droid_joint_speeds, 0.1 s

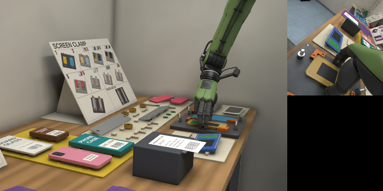R joints -61 38 53 47 28, -77 -468 28, 1 -1 -100, 98 20 1, 69, tips 15 4 124, 24 89 125, 6 89 125, -10 40 65. Torso joints 891. Base. Camera 994 2 345, -81 -55 -20, -57 82 4

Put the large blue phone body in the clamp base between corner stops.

[0.00, 0.00, 0.00, 0.00, -0.01, 0.28, 0.000, 0.000, 0.000, 0.000, 0.000, 0.000, 0.000, 0.000, 0.000, 0.000, 0.000, 0.000, 0.069, 0.000, 0.000, 0.00]
